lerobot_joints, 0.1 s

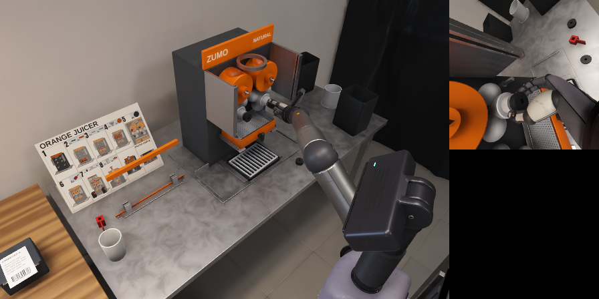R joints 136 -2 -51 83 -81 21 -115, 618 -494 1021, 99 -16 1, -9 -60 -79, 39, tips 13 13 104, 20 65 106, 6 65 105, -9 34 55. Torso joints 606. Base. Camera 80 476 1775, 47 -57 -68, -78 -63 0
{"j1.pos": 135.7, "j2.pos": -1.5, "j3.pos": -51.4, "j4.pos": 83.4, "j5.pos": -81.0, "j6.pos": 21.3, "j7.pos": -115.2, "grip.pos": 49, "thumb_x.pos": 12.8, "thumb_y.pos": 13.0, "thumb_z.pos": 104.5, "index_x.pos": 20.0, "index_y.pos": 64.7, "index_z.pos": 105.5, "middle_x.pos": 5.6, "middle_y.pos": 65.3, "middle_z.pos": 105.1, "ring_x.pos": -8.8, "ring_y.pos": 34.1, "ring_z.pos": 55.3, "t1.pos": 605.8, "forward.pos": 0.0, "left.pos": 0.0, "turn_left.pos": 0.0}

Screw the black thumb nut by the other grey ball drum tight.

{"j1.pos": 117.4, "j2.pos": -13.7, "j3.pos": -69.6, "j4.pos": 88.3, "j5.pos": -42.8, "j6.pos": 23.8, "j7.pos": -147.5, "grip.pos": 37, "thumb_x.pos": 12.8, "thumb_y.pos": 18.0, "thumb_z.pos": 104.5, "index_x.pos": 20.0, "index_y.pos": 58.7, "index_z.pos": 105.5, "middle_x.pos": 5.6, "middle_y.pos": 60.3, "middle_z.pos": 105.1, "ring_x.pos": -8.8, "ring_y.pos": 34.1, "ring_z.pos": 55.4, "t1.pos": 606.3, "forward.pos": 0.2, "left.pos": 0.1, "turn_left.pos": 0.0}
